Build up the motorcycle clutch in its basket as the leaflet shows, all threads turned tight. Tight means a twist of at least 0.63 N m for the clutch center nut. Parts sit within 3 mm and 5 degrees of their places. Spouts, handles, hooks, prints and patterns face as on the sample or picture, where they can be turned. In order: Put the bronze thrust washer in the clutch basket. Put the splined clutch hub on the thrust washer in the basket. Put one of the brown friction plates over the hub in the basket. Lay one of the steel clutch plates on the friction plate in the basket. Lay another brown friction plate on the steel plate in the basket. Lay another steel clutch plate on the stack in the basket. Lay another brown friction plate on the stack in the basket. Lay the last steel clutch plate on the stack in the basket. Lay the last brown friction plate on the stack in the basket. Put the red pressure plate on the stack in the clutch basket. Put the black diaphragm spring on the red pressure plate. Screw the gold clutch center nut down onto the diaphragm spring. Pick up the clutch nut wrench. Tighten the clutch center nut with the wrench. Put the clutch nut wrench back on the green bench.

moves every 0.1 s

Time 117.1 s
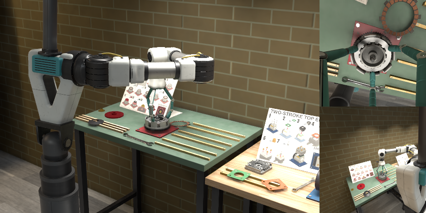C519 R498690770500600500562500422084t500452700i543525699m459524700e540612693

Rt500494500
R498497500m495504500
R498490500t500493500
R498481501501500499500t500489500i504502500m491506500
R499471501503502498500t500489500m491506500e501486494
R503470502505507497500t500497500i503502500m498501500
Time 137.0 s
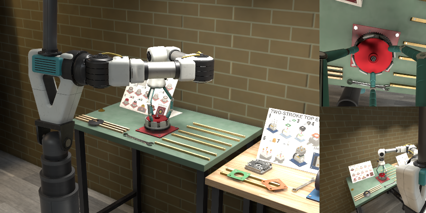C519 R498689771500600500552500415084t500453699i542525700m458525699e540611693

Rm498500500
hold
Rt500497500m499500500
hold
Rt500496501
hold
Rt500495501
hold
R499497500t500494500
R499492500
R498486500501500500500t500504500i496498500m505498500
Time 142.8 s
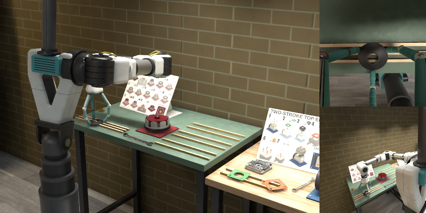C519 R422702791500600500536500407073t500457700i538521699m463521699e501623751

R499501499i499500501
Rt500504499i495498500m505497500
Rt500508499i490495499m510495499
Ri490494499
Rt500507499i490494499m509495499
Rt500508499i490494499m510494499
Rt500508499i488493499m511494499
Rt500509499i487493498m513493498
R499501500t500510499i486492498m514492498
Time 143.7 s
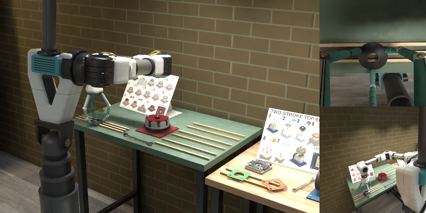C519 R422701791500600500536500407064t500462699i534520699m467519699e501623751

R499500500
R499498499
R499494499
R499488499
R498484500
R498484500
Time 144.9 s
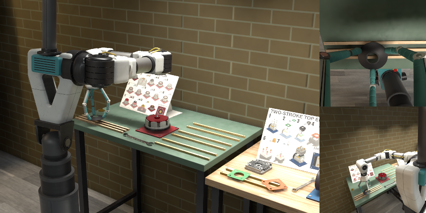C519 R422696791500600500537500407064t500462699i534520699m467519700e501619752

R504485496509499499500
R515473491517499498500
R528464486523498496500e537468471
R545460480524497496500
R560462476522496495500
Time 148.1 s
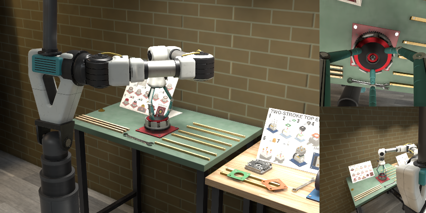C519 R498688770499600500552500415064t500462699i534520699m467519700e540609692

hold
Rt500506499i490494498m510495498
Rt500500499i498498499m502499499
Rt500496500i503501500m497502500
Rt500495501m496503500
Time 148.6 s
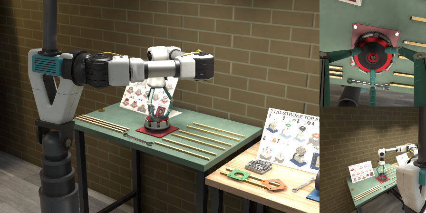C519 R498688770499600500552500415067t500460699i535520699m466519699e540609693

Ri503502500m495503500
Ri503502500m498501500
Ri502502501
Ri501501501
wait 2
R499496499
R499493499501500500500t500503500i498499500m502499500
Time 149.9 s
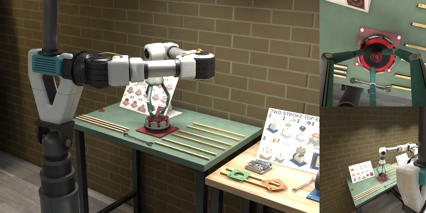C519 R495683773501599512556509418047t500471700i526515700m474515699e541608690

R457491533523481493500t500502500i498499500m502499500
R449492542521477491500t500507499i493496499m507496499
R443493548517475490500t500502500i498499500m501499500
R440497551512475489500t500498500i501500500e481498562
R440500553507475489500e473496570
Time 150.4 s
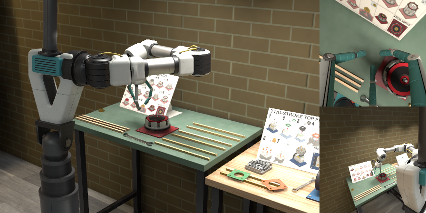C519 R477680790504592538578521441039t500475699i522513699m477513699e537607705

R440503554503475488500
R440507554500475488500
R440510554498475489500
R441512554497475489500
R441515555492475491500
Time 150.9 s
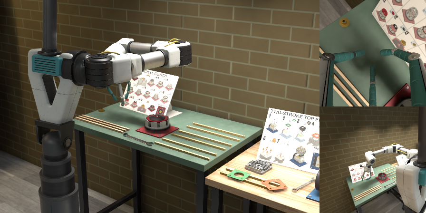C519 R450684815505591541597505477044t500472699i525514699m475514699e519606736

R442517555487475492500
R445519554482476494500
R450519551479477496500
R459518542478481499500
R469516533479485501500
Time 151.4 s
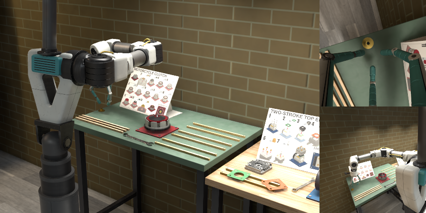C519 R427692836502599517599496512044t500472699i525514699m475514699e488611760

R481512521484491501500
R490508511489495501500
R496504504494498501500
hold
hold
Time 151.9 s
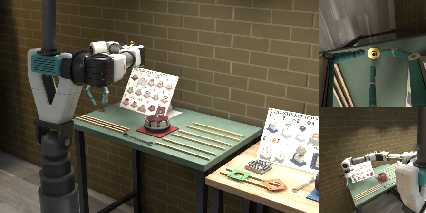C519 R422696840500600499598500521044t500472699i525514699m475514699e472615766

R500499500
hold
hold
R500504500
R500510500
R501516500501500499500
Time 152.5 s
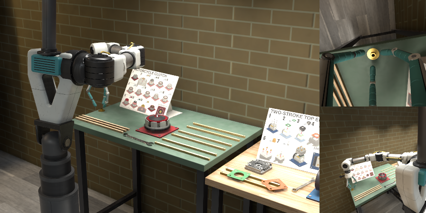C519 R422698840500600500598500521044t500472699i525514699m475514699e471616766

R501519500
R501516499
R500512499
hold
hold
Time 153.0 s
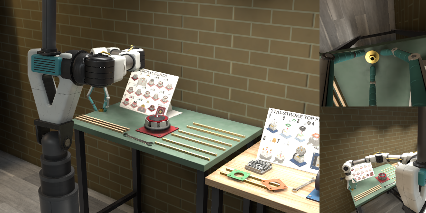C519 R423704841500600501598500521044t500472699i525514699m475514699e471619766

hold
Rt500505500i495498500m504498500
Rt500511500i491495500m509495500
Rt500512500i490494500m510495500
Rt500512500i490494500m510495500
Rt500501500i499499500m501499500
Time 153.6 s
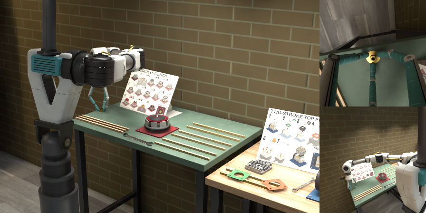C519 R423704840500600501598500521023t500484700i516509700m484510699e471619766

Rt500504498i494497498m506496498
Rt500508496i488494495m512493495
Rt500511497i486492495m514492495
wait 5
R499499499
R499498499
R499496500
R498492500
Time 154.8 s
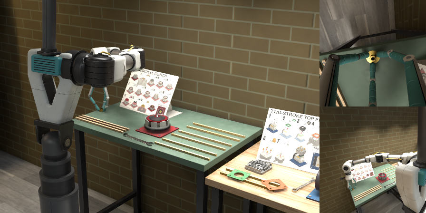C519 R423703840500600501598500521022t500484699i515508699m484509699e471619766

R498487500
R498484499
R499484499
R499487499
hold
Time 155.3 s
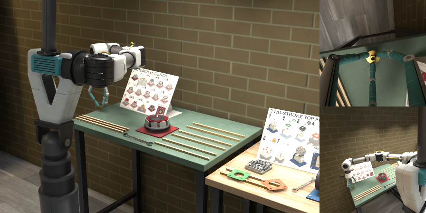C519 R423698840500600501598500521022t500484699i515508699m484509699e472616766

hold
hold
hold
R501495498503500499500
R503489494506498499500
R511480486513494498500
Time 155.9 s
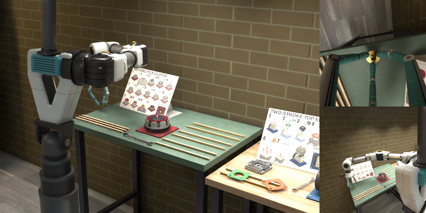C519 R423696840501600505598498522022t500484699i515508699m484509699e474615765

R519472476518489497500
R532466462522483494500
R542464451523478492500
R551467443520474490500
R555473439516471488500
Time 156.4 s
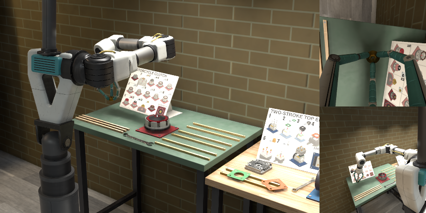C519 R440682825505593537587478544022t500484699i515508699m484509699e505603749

R558482438509470487500e564477432
R559490438503471486500
R559496440499471486500
R559499441497471486500
R559500442494471487500
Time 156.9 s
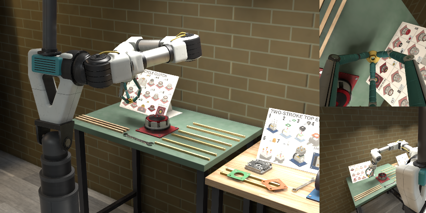C519 R466679800505590544555461574022t500484699i515508699m484509699e530596719

R559499442491471488500
R559500444485471489500
R558500448480471491500e516499439
R551502455476474494500e509500460
R543502464475477497500e504498479
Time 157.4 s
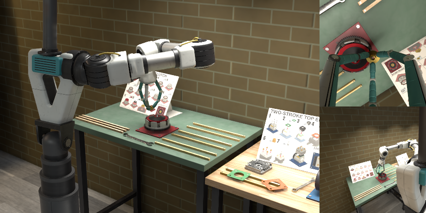C519 R491680777503597523515477596022t500484699i515508699m484509699e540596691

R530504475477483500500
R519504485480489501500
R509505493487494501500
R503505497493497500500
R501503499497499499500
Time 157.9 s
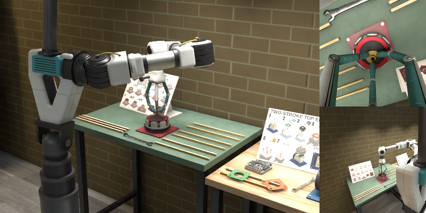C519 R498683770500600501502499600022t500484699i515508699m484509699e539596692

hold
hold
hold
R498499499500497500500
R498500499500494500500
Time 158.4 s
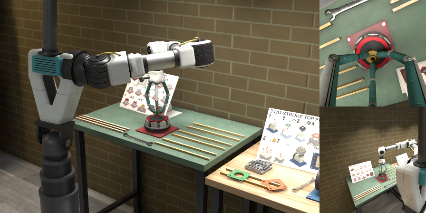C519 R498683770501600500501500600022t500484699i515508699m484509699e539596693

R498501500500488500500
R499501500500483500500
R499502500500484500500
R499503500500488500500
R498503500
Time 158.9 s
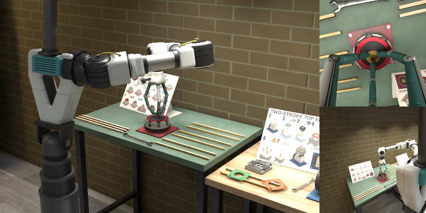C519 R498684770500600500481500598022t500484699i515508699m484509699e539597693

R498503500500500500500
R498501500500515500500
R499500499501533500500e500498497
R498499500501552500500
R498499500501565500500
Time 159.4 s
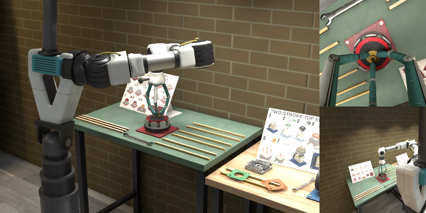C519 R498685770500600500520500598022t500484699i515508699m484509699e539597693

R498500500500572500500
R498500500500575500500e501500498
R498500500501576500500
R499500500501576500500e500497498
R499500500501576500500
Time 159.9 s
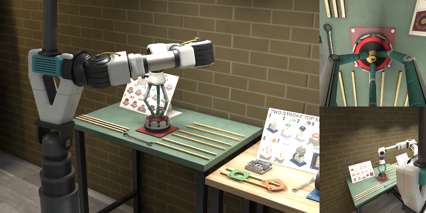C519 R498685770500600501596500528022t500484699i515508699m484509699e539597693

R499500500500576500500
R499500500500576500500e500498499
R499500500500576500500
R499500500501576500500
R499500500501577500500e500496498
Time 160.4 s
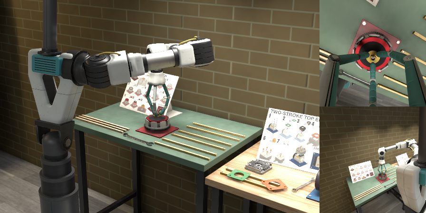C519 R498685770501600501568500427022t500484699i516508699m484510699e539595694

R499500500501577500500
R499500500500576500500
R499500500500576500500
R499500499500576500500e500497499
R499500499501576500500
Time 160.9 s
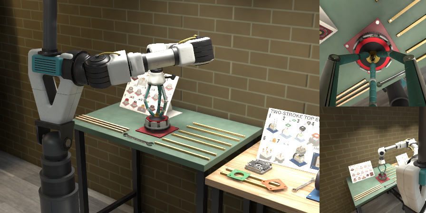C519 R498685770501600500465500406022t500484699i516508699m484509699e539594694

R499500499501576500500
R499500499501576500500e500500499
R499500499500577501500
R499500499500577501500e499497500
R499500499500576500500
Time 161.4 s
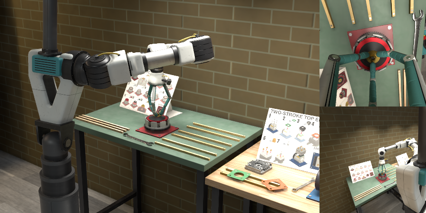C519 R498685770500600500401500489022t500484699i516508699m484509699e538593694

R498500499500576500500
R498500499500575500500e500499499
R498500499501568500500
R498500499501557500500
R498500499500537500500
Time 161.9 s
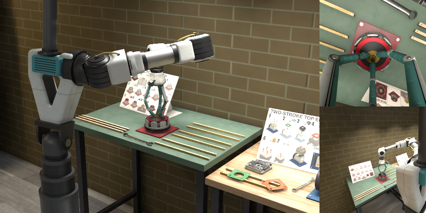C519 R498685770500600500436500576022t500484699i515508699m484509699e538591694

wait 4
Rt500510496
Rt500507497i490495496m510494496
Rt500500499i497499499m503498499
Rt500496500i502502500m499501500
Rt500495501i503502501m498501501
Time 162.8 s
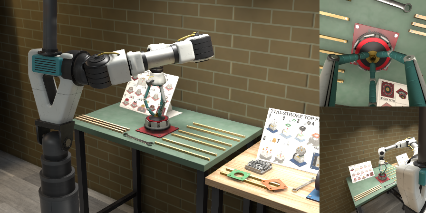C519 R498685770500600500443500582023t500483699i515508699m483509699e538591694

Ri504503501
R499499500500497500500m498502501
R499499500500484500500i501500500e500499499
R499499500500467500500
R499499500500448500500i499500500
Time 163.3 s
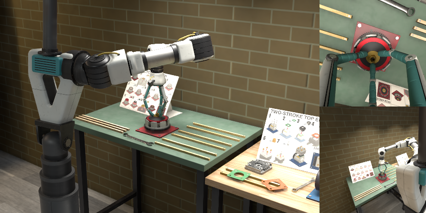C519 R498686770500600500432500573030t500479700i519511700m481511700e538591694

R499499500500435500500
R499499500500428499500e501505499
R499499500500425499500m501499500
R498499500500424499500
R499499500500424500500e500503500
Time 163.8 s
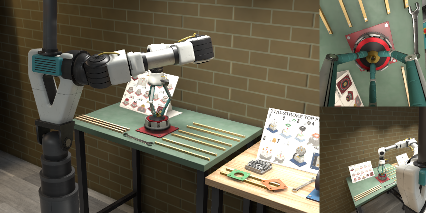C519 R498686770501600500402501481030t500479700i518511700m482511700e538593694

R499499500500424500500
R499499500500424499500
R498499500500423499500
R499499500500423499500m501501499e501504498
R499499500499424500500i500499500
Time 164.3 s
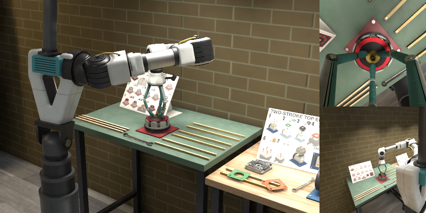C519 R498686770501600500474501404030t500479700i518511700m482510700e539594694

R499498500500424500500
R498499500500424500500e501505498
R498499500500424500500
R498499499500424499500
R498499499500424499500e501503497
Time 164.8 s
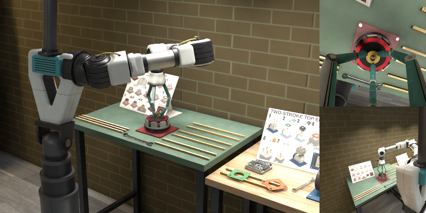C519 R498685771500600501574500433029t500479700i518511700m482511699e539596694

R499499499500423499500m500500501
R499499499500423500500
R498499500499423500500e501502498
R499499499499424500500
R499499500500424499500
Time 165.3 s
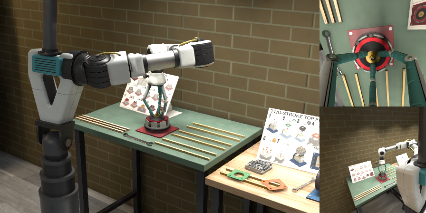C519 R498686770500600501593500537030t500479700i518511700m482511700e539596693

R499499499500424500500
R499499499500424500500e501502497
R499499500500425500500
R499499500500432499500
R498499500500443499500t500503500i497498500m503498500
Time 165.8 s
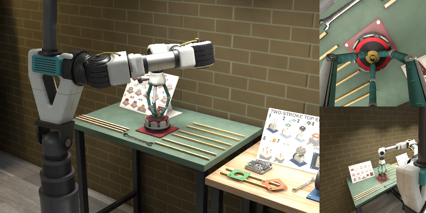C519 R498685770500600501511499599030t500479700i518511700m482511700e539597693

R499499499500463499500t500509500i495497500m501499500
R498499500t500505500
Rt500506500i495496500
Rt500503499i496496499m505498499
Rt500508497i491494496m510495496
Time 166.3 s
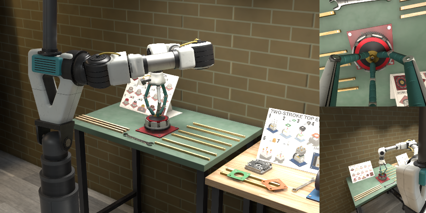C519 R498685770500600501478499598022t500484700i515510700m484509699e539598693

Rt500512496i486491494m514492495
Rt500513496i485490494m515491495
R499500499500503500500t500513496m515491495
R499500500500516500500
R499500500500533500500e500498499
R499500499500552500500
R499500499500566500500
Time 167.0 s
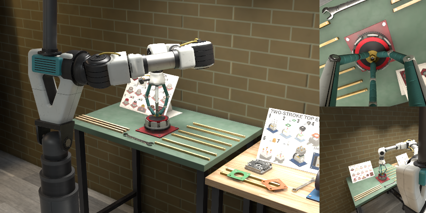C519 R498685770500600501508499600022t500484700i515509700m485510700e539597693

R499500499500574500500e500498499
R499500499500577500500
R499500499500577500500
R498500499500577500500e500500500
R498500499500576500500
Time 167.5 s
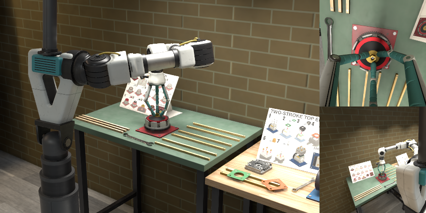C519 R498685770501600500592499540022t500484700i516509700m486511699e539597693

R498500499500576500500e500497499
R498500499501576500500
R499500499501577500500
R499500500501577500500e500499499
R499500500500577501500
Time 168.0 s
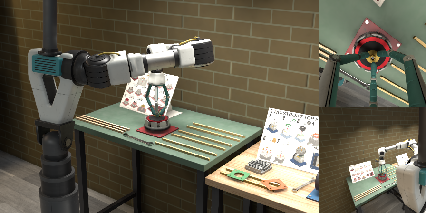C519 R498685770501600501576500435022t500484700i516508700m486511699e539596693

R499500500500576501500e500496498
R499500500500576501500
R498500500501576500500
R498500500500577500500
R498500500500577500500e500497499
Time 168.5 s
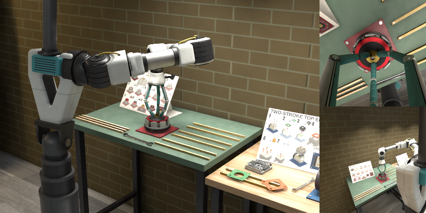C519 R498685770500600500476500403022t500484700i516508700m486511699e539594694

R499500500500576500500
R499500500501576500500
R499500499501576500500e500499498
R499500499501577500500
R499500500500577500500
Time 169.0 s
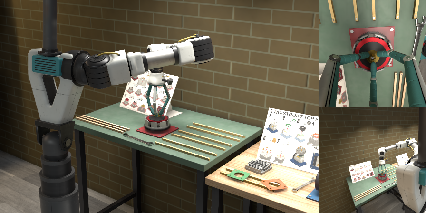C519 R498685770500600500402500478022t500484700i516508700m486511700e538593694

R499500500500576500500e500498499
R499500500500575500500
R499500499501568500500e499495499
R499500499501557500500
R499500499500537500500
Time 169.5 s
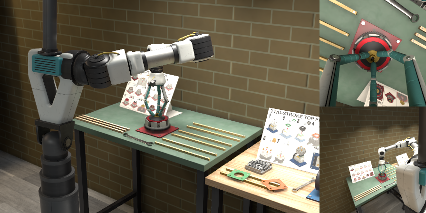C519 R498686770500600501431500572022t500484700i516508700m486511700e538591694

R499500499500519500500
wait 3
Rt500512496
Rt500508497i488494496m509492496
Rt500501499i496498498m502496498
Rt500496500i501501500m497499500
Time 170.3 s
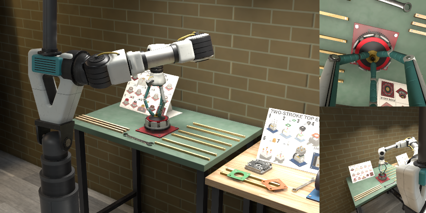C519 R498686770500600501444500583022t500484699i516509700m485511699e538591694

Rt500495500i502502500m496500500
Rt500495500i503502500
R499500500i503502500
Ri503502500
R498499500500497500500
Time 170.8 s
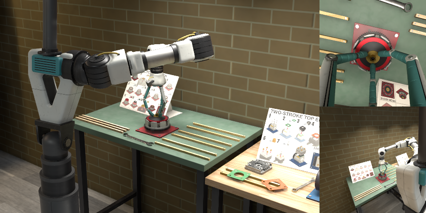C519 R498686770500600500443500582031t500479699i519511699m481511699e538591694

R498499500500484500500
R498499500500467500500i499499500
R499499500500448499500
R499499500500435499500e501502498
R499498500500428499500t500503500i497498499m504497499
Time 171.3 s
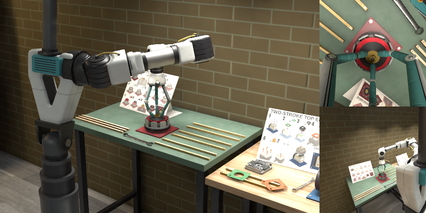C519 R498686770500600501406500535030t500479699i518510699m481511699e538592694

R498498500500425500500t500507498i492495497m510495497
R498499499499424500500t500500501i500500501m501500500
R499499499500424500500t500497501i502501501m497502501e501505498
R499499499500424499500m496503501
R499499500500423499500t500498500
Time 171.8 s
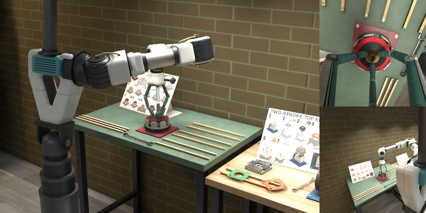C519 R498686770500600500426500432029t500479700i518510699m482510699e539593694

R499499500500423499500m499501500e501503498
R499499500500424500500
R499499499500424500500
R499499499500424500500
R499499500500424499500e501504498
